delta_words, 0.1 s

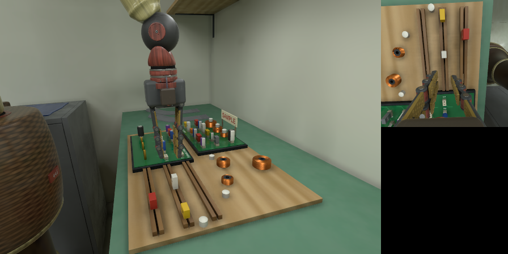R -64 221 496, 0 100 1, -96 0 -28, 30. Camera 325, -1 31 95, 100 4 0

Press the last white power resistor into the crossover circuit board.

R right 12 down 7 near 44 tipnear 1
